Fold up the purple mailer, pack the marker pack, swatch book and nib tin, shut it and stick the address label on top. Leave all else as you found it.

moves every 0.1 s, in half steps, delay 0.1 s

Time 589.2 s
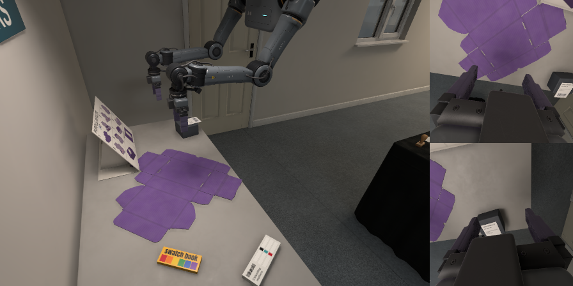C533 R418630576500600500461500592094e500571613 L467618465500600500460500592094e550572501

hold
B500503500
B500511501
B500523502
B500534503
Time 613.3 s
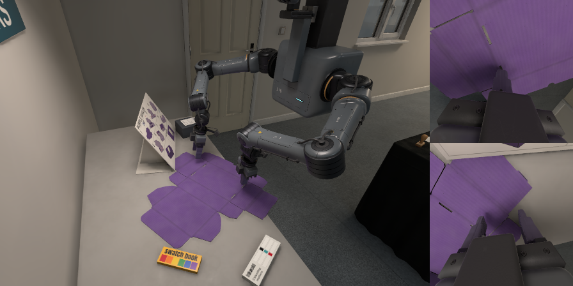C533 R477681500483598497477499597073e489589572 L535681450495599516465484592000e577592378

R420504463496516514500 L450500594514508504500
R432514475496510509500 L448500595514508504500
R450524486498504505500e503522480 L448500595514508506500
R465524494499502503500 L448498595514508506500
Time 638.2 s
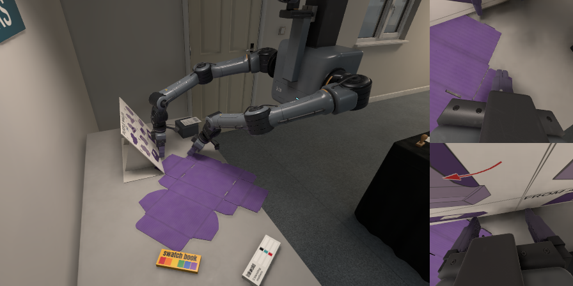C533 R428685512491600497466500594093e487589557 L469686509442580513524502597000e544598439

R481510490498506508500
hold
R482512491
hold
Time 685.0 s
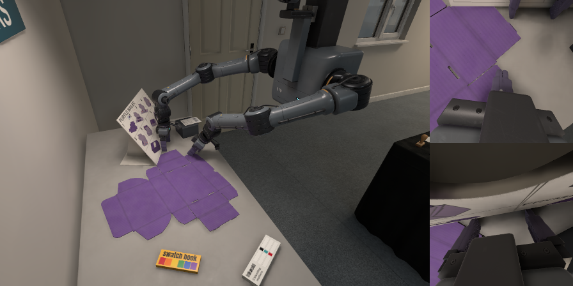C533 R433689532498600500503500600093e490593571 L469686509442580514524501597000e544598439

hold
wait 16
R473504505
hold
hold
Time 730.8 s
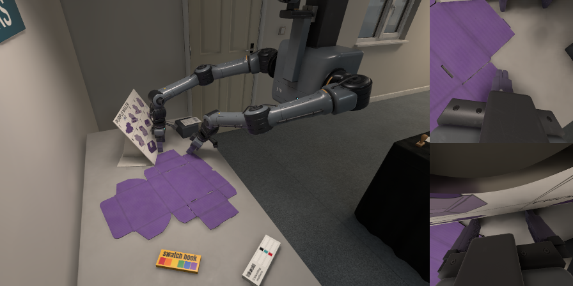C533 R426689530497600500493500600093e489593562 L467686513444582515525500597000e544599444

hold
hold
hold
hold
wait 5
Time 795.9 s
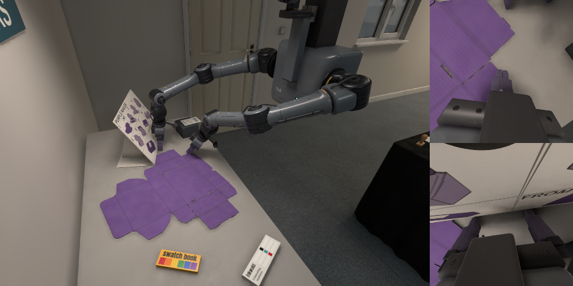C533 R425689533494600499486500599093e489592566 L467686513445582515526500597000e544599444

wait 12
R511504499
R512506498
hold
R511504499
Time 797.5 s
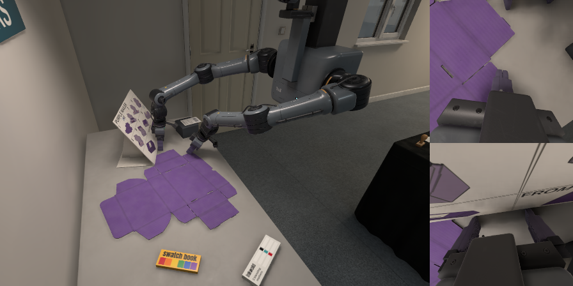C533 R425689533493600500486500599093e489592567 L467686513445582515526500597000e544599444

hold
hold
R509504500
hold
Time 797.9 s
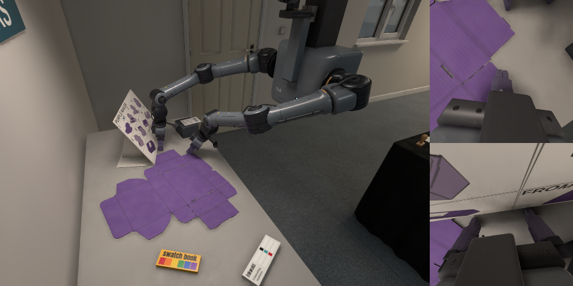C533 R425689533493600499486500599093e489592568 L467686513445582515526500597000e544599444

R512504501
hold
R512506501
R511504499500498500500
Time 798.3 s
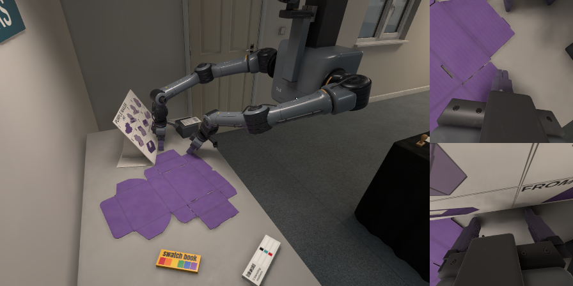C533 R426689533493600499486500599093e489592569 L467686513445582515526500597000e544599444

hold
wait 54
R509506500
R510506502
R512504501501498497500
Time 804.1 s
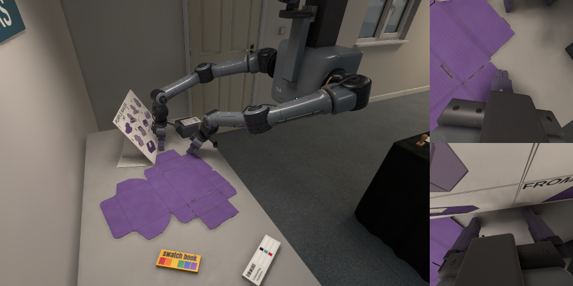C533 R426689533493600499485500599093e489592569 L467686513445583515526500597000e544599444

R512504501
R512504501
R512504501
hold
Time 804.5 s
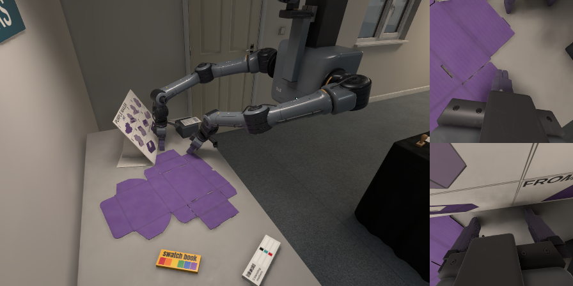C533 R427689533494600500485500599093e489592570 L467686513445583515526500597000e544599444

hold
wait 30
R509504500500498500500
hold
R507504501500500500500
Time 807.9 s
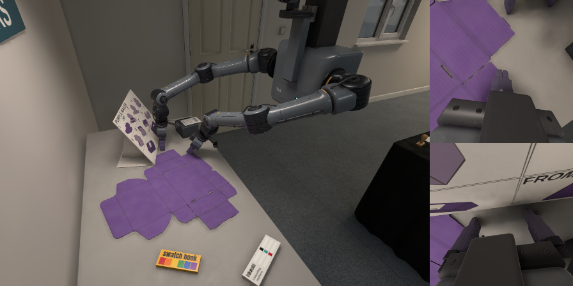C533 R428689533494600500484499599093e489592570 L467686513445583515526500597000e544599444

hold
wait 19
R509504500
hold
R511504499
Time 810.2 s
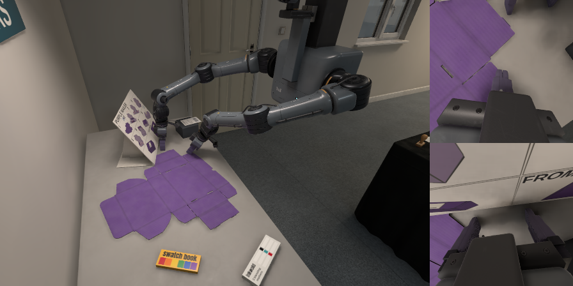C533 R428689533494600499484500599093e490592571 L467686513445583515526500597000e544599444

R512504501
R512506501500498500500
hold
hold
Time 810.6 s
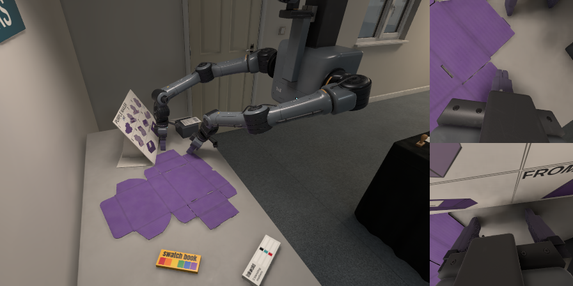C533 R428689533493600499483500599093e490592572 L467686513445583515526500597000e544599444

hold
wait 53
R499504532501504497500
R486502559501510497500
R482504548502510499500
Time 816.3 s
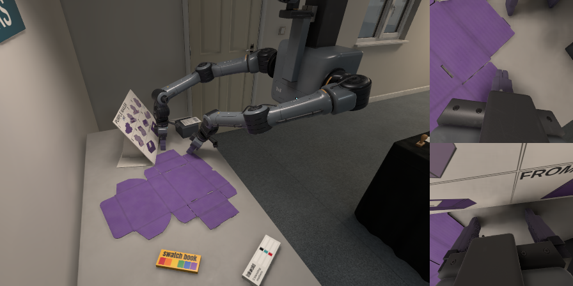C533 R428689535494600499484500599093e490592573 L467686513445583515526500597000e544599444

R490504512
R494504497500502500500
R494506501500504500500
R495506503
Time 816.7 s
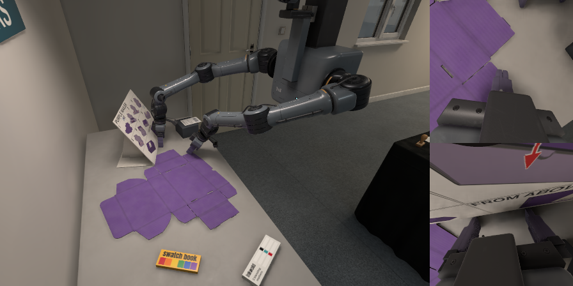C533 R424689541495600499489500599093e490592571 L467686513445583515526500597000e544599444

R496506502501504502500
R492506502
R490506503501504502500
hold
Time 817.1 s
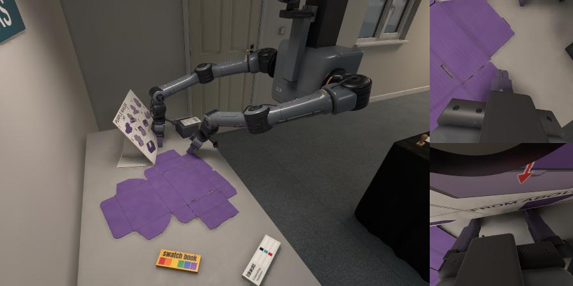C533 R423689542496600500490500600093e489592568 L467686513445582515526500597000e544599444

hold
hold
hold
hold
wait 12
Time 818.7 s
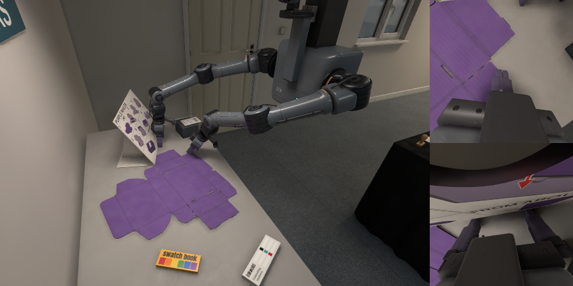C533 R423689542496600500490500599094e489592567 L467686513445582515526500597000e544599444

hold
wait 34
R487504500500504504500
R482504500500502504500
hold
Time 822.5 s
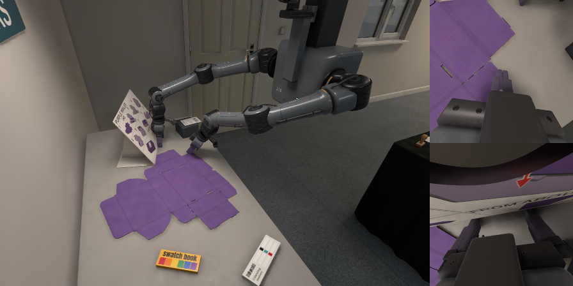C533 R423689542497600500489500599093e489592566 L467686513445582515526500597000e544599444

hold
hold
hold
hold
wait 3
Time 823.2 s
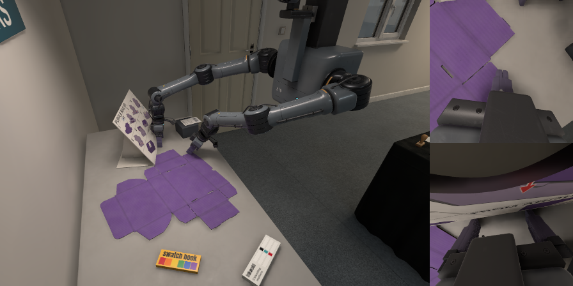C533 R422689542497600500488500599094e489592565 L467686513445582515525500597000e544599444

hold
hold
hold
hold
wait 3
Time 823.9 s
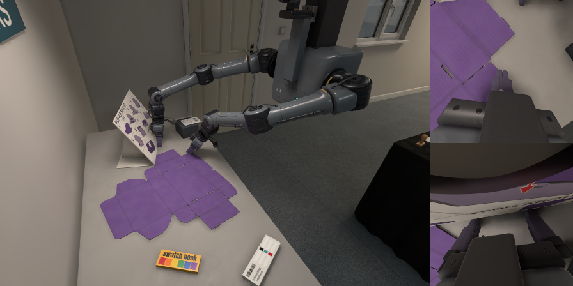C533 R422689542497600500488500599094e489593564 L467686513445582515525500597000e544599444

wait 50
R488504502
hold
hold
hold
hold
hold
hold
hold
hold
hold
hold
hold
hold
hold
hold
hold
hold
hold
R485504501501504506500
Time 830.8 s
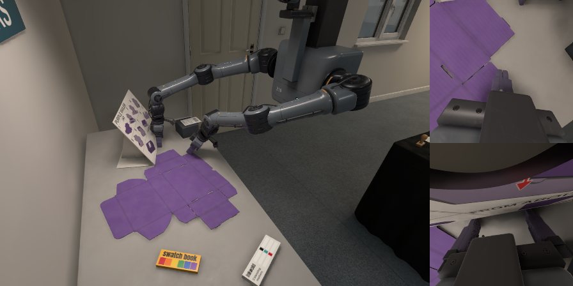C533 R422689542497600500488500599094e489593564 L467686513445582515526500597000e544599444

R482504500501502506500
R483504502
R483504502
hold
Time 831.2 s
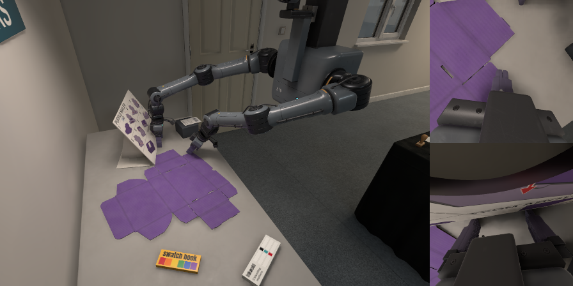C533 R422689541497600500486500599094e489593562 L467686513445582515525500597000e544599444

hold
hold
hold
hold
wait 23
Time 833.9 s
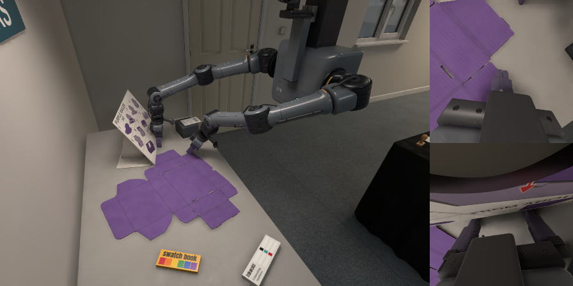C533 R421689541497600500486500599094e489593562 L467686513445582515525500597000e544599444

hold
hold
hold
hold
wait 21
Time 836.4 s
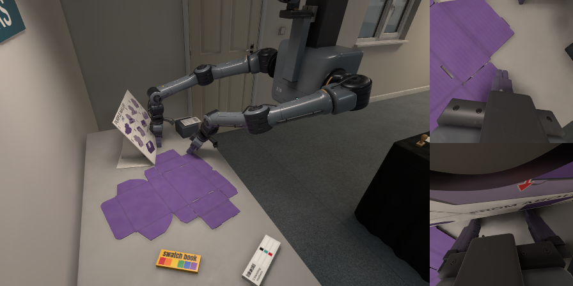C533 R421689541497600500486500599094e488593562 L467686513445582515525500597000e544599444

hold
hold
hold
hold
hold
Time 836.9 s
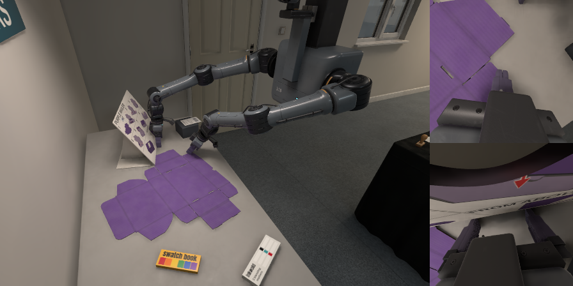C533 R421689541497600500486500599094e488593562 L467686513445582515525500597000e544599444

hold
hold
hold
hold
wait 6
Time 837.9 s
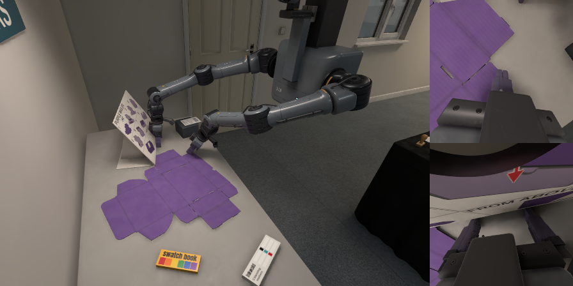C533 R421689541496600500487500599094e489593562 L467686513445582515526500597000e544599444

hold
hold
hold
hold
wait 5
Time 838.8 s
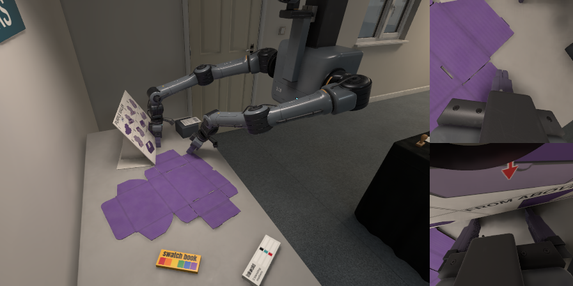C533 R420689541496600499487500599094e489593562 L467686513445582515526500597000e544599444

hold
hold
hold
hold
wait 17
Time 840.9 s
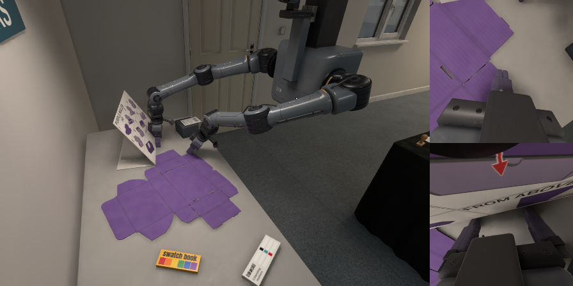C533 R420689542496600499487500599093e489593562 L467686513445582515526500597000e544599444

hold
hold
hold
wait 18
R493506499501502502500
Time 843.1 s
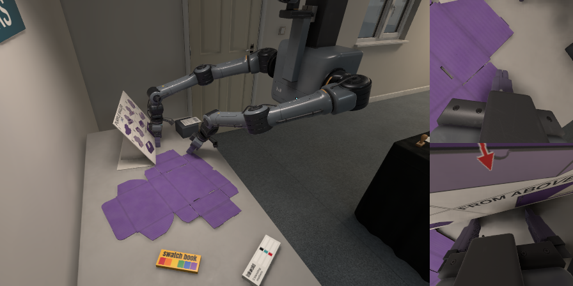C533 R420689542495600499488500599093e489593562 L467686513445582515526500597000e544599444

R488506499
R487506498
R488504499500502504500
hold
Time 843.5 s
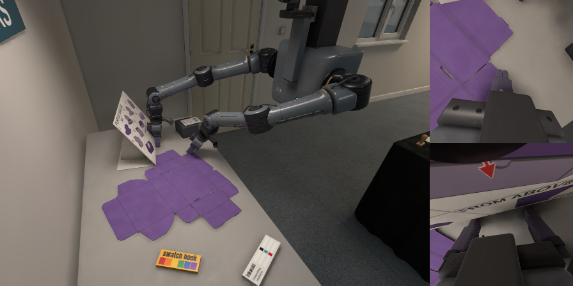C533 R419689542497600500486500599093e488593557 L467686513445582515525500597000e544599444

hold
hold
hold
hold
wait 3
